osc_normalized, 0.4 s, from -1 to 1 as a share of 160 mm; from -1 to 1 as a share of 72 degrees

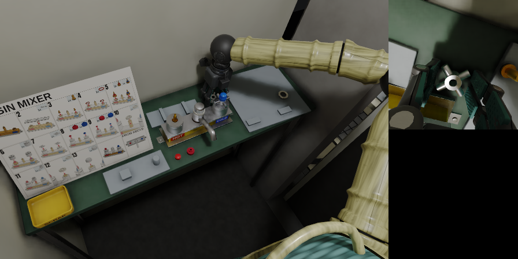R 752 -177 21, 0 0 -100, 20 -98 0, 54. Base. Camera 147 155 832, 50 -22 -84, -29 -95 8

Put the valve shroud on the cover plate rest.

[-0.018, 0.031, 0.427, 0.002, -0.001, -0.118, 0.04, 0.000, 0.000, 0.000]
